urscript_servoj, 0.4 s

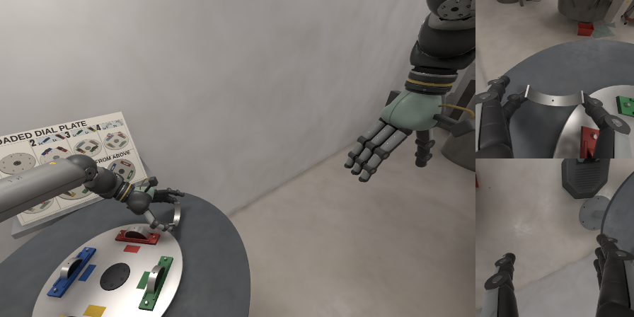R joints -7 144 20 105 -79 53 34, 432 -381 342, -1 0 -100, 0 100 0, 126, tips 0 -75 145, 23 74 147, 0 74 147, -23 74 147. L joints 90 34 -106 65 -46 49 128, 647 109 54, -9 -75 -65, -99 13 -2, 77, tips 0 49 145, 23 -78 145, 0 -46 146, -23 -78 145. Torso joints 686. Base. Camera 143 -16 583, 82 -15 -55, -18 -98 0
servoj([-0.1138, 2.5167, 0.3440, 1.8380, -1.3724, 0.9313, 0.5945]) # right
rq_move(0) # right
set_thumb([0.000, -0.075, 0.145]) # right
set_index([0.023, 0.074, 0.147]) # right
set_middle([0.000, 0.074, 0.147]) # right
set_ring([-0.023, 0.074, 0.147]) # right
servoj([1.5679, 0.5970, -1.8461, 1.1297, -0.8051, 0.8590, 2.2336]) # left
rq_move(100) # left
set_thumb([0.000, 0.049, 0.145]) # left
set_index([0.023, -0.078, 0.145]) # left
set_middle([0.000, -0.046, 0.146]) # left
set_ring([-0.023, -0.078, 0.145]) # left
set_torso([0.686])
set_base([0.000, 0.000, 0.0000])

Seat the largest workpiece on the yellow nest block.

servoj([1.7119, 0.6179, -1.8570, 1.4590, -0.8724, 0.4535, 2.2463]) # left
rq_move(129) # left
set_thumb([0.000, 0.038, 0.145]) # left
set_middle([0.000, -0.030, 0.145]) # left
